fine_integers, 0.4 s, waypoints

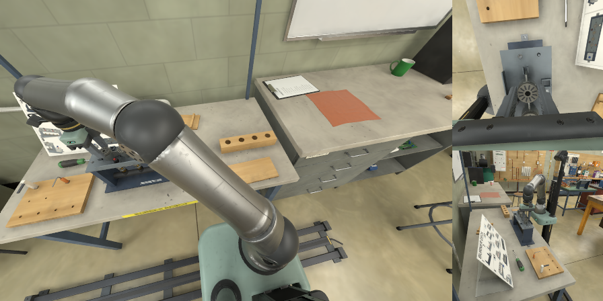R 418 498 204, 0 1 -100, 100 1 0, 36. Base. Camera 5 135 635, 59 -12 -80, -20 -98 0
41805,49823,20379,-22116,-22247,-60,3551,0,0,0

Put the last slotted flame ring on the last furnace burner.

41787,49798,20304,-22115,-22249,-62,5051,0,-5,-1
